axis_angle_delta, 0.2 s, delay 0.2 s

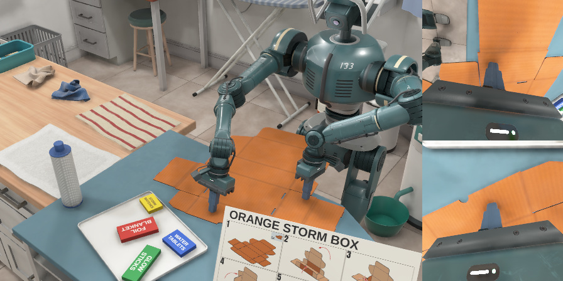R 663 -86 17, 25 0 -97, 0 -100 0, 0. L 438 119 23, 19 0 -98, 98 -1 19, 0. Base. Camera 1574 720 1086, -63 -55 -55, -64 77 -4

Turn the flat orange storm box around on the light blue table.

right position: -0.3 -0.6 -1.6; gripper: 0.0
left position: 1.3 0.8 -1.8; rotation: -0.19 0.05 0.98 0.4
base: 0.0 0.0 0.0
